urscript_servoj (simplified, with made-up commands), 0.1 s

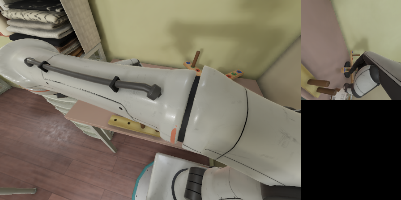R joints -80 -3 100 -103 139 8, 284 278 226, 6 -64 -76, 100 1 7, 23, tips 22 35 177, 22 99 178, 9 62 105, -14 57 94, -31 55 85. Torso joints 421. Camera 13 177 558, 61 16 -78, 25 -97 0
servoj([-1.3930, -0.0561, 1.7507, -1.7969, 2.4239, 0.1448])
rq_move(211)
set_thumb([0.022, 0.035, 0.177])
set_index([0.022, 0.099, 0.178])
set_middle([0.009, 0.062, 0.105])
set_ring([-0.014, 0.057, 0.094])
set_little([-0.031, 0.055, 0.085])
set_torso([0.421])

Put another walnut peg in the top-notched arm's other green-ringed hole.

servoj([-1.4561, 0.0062, 1.7623, -1.7429, 2.4305, 0.2435])
rq_move(212)
set_index([0.021, 0.099, 0.177])
set_middle([0.009, 0.062, 0.106])
set_little([-0.030, 0.055, 0.085])
